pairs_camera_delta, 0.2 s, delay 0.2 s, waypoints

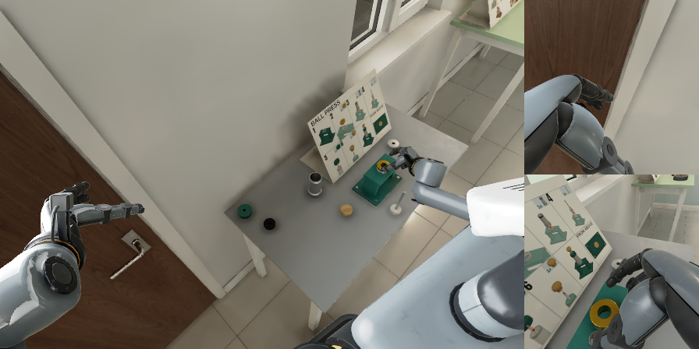R 466 -46 1107, -45 20 87, 64 -61 46, 41, tips 17 6 124, 27 85 125, 6 43 72, -13 40 64. L -262 45 516, 36 -21 91, 93 20 -32, 96, tips 17 13 122, 29 -106 123, 6 -107 125, -18 -107 121. Camera 1102, -10 -57 -82

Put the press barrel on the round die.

R: position x=-1 y=+0 z=-1 rotation rx=-0.4 ry=-0.1 rz=-0.4 grip=+1 thumb thumb_x=+0 thumb_y=+0 thumb_z=+0 index index_x=+0 index_y=+0 index_z=+0 middle middle_x=+0 middle_y=+0 middle_z=+2 ring ring_x=+0 ring_y=+0 ring_z=+2 | L: position x=-1 y=-1 z=+2 rotation rx=+0.4 ry=-0.3 rz=-0.1 thumb thumb_x=+0 thumb_y=+0 thumb_z=+0 index index_x=+0 index_y=+0 index_z=+0 middle middle_x=+0 middle_y=+0 middle_z=+0
